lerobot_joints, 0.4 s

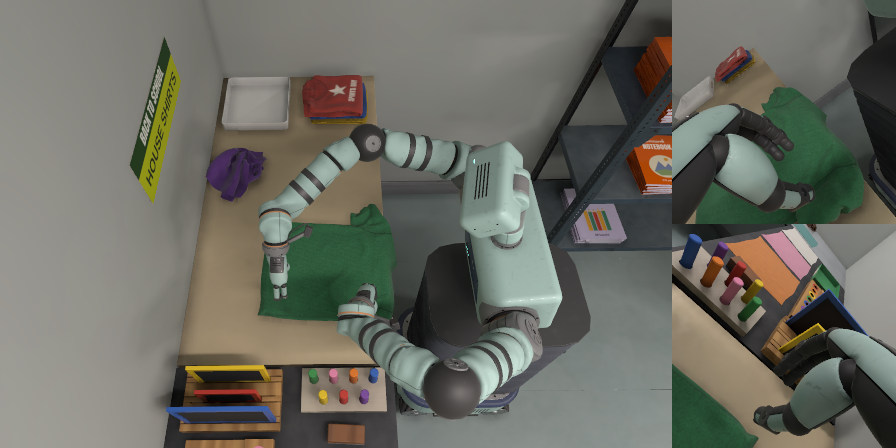R joints 124 31 -117 62 -29 57 102, 595 32 975, 0 -1 -100, 7 100 -1, 34, tips 13 16 105, 18 63 105, 3 63 105. L joints 149 62 -139 123 -13 41 99, 368 90 980, -22 -1 -97, -1 100 -1, 36, tips 13 -15 105, 18 -64 105, 3 -63 105. Torso joints 181. Base. Camera 450 542 2129, 1 -52 -86, -100 1 -1
{"right_j1.pos": 124.5, "right_j2.pos": 31.5, "right_j3.pos": -117.4, "right_j4.pos": 62.1, "right_j5.pos": -28.9, "right_j6.pos": 57.5, "right_j7.pos": 102.4, "right_grip.pos": 43, "right_thumb_x.pos": 12.7, "right_thumb_y.pos": 15.9, "right_thumb_z.pos": 104.6, "right_index_x.pos": 17.8, "right_index_y.pos": 63.0, "right_index_z.pos": 105.3, "right_middle_x.pos": 3.2, "right_middle_y.pos": 62.6, "right_middle_z.pos": 105.3, "left_j1.pos": 148.6, "left_j2.pos": 62.4, "left_j3.pos": -139.1, "left_j4.pos": 123.2, "left_j5.pos": -13.0, "left_j6.pos": 40.9, "left_j7.pos": 98.8, "left_grip.pos": 45, "left_thumb_x.pos": 12.7, "left_thumb_y.pos": -14.8, "left_thumb_z.pos": 104.6, "left_index_x.pos": 18.0, "left_index_y.pos": -63.7, "left_index_z.pos": 105.2, "left_middle_x.pos": 3.2, "left_middle_y.pos": -63.3, "left_middle_z.pos": 104.9, "t1.pos": 181.4, "forward.pos": 0.0, "left.pos": 0.0, "turn_left.pos": 0.0}

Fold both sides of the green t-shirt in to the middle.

{"right_j1.pos": 130.6, "right_j2.pos": 35.7, "right_j3.pos": -116.5, "right_j4.pos": 68.9, "right_j5.pos": -31.4, "right_j6.pos": 55.3, "right_j7.pos": 107.2, "right_grip.pos": 42, "right_thumb_x.pos": 12.7, "right_thumb_y.pos": 16.0, "right_thumb_z.pos": 104.6, "right_index_x.pos": 17.8, "right_index_y.pos": 62.9, "right_index_z.pos": 105.3, "right_middle_x.pos": 3.2, "right_middle_y.pos": 62.6, "right_middle_z.pos": 105.3, "left_j1.pos": 156.9, "left_j2.pos": 65.2, "left_j3.pos": -141.0, "left_j4.pos": 127.3, "left_j5.pos": -14.5, "left_j6.pos": 40.3, "left_j7.pos": 102.2, "left_grip.pos": 45, "left_thumb_x.pos": 12.7, "left_thumb_y.pos": -14.9, "left_thumb_z.pos": 104.7, "left_index_x.pos": 18.1, "left_index_y.pos": -64.6, "left_index_z.pos": 105.4, "left_middle_x.pos": 3.2, "left_middle_y.pos": -63.4, "left_middle_z.pos": 104.9, "t1.pos": 138.7, "forward.pos": 0.0, "left.pos": 0.0, "turn_left.pos": 0.0}
